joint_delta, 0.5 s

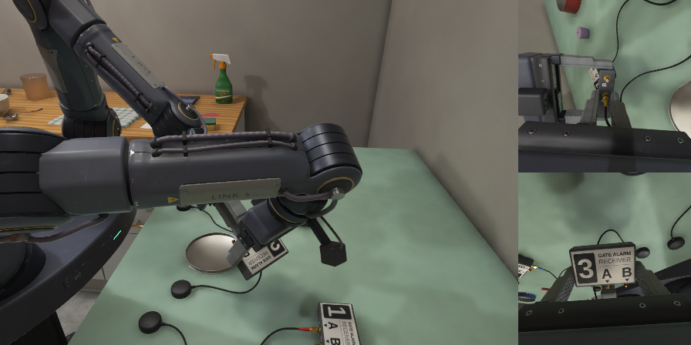R joints 5 62 39 47 -25 104 63, 548 -82 105, -42 30 -86, -57 -82 0, 84. L joints -71 46 -54 112 -63 -21 -22, 522 -68 123, 66 -46 -59, -48 35 -80, 16. Torso joints 509. Camera 640 -515 467, -18 87 -46, 98 21 1

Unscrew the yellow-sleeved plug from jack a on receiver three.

R500500500500500500500488 L501502500499504497498484
